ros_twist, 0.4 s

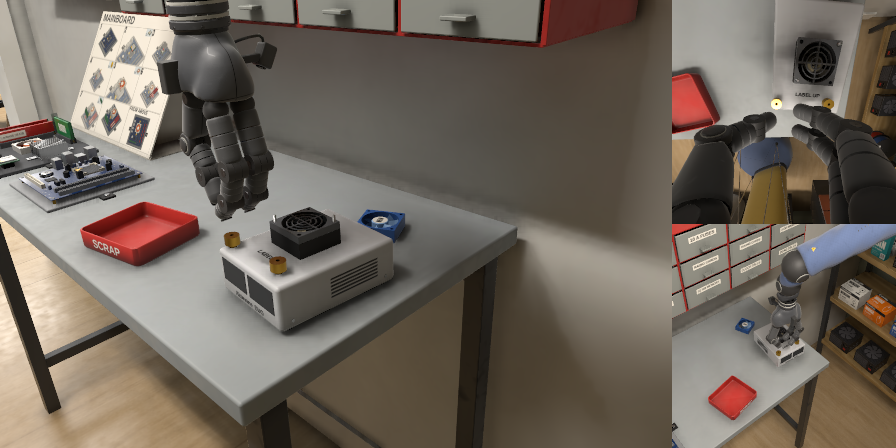R 600 -489 897, 1 0 -100, -48 -88 0, 20, tips 0 -21 175, 15 21 177, -15 22 177. Base. Camera 96 -845 1140, 83 36 -43, 38 -92 -5

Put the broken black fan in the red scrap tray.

twist: {linear: {x: 0.009, y: 0.024, z: 0.001}, angular: {x: 0.00, y: 0.00, z: 0.00}}
gripper: {position: 0.026}
thumb: {thumb_x: 0.000, thumb_y: 0.000, thumb_z: 0.000}
index: {index_x: 0.000, index_y: 0.000, index_z: 0.000}
middle: {middle_x: 0.000, middle_y: 0.000, middle_z: 0.000}
cmd_vel: {linear: {x: 0.000, y: 0.000}, angular: {z: 0.000}}
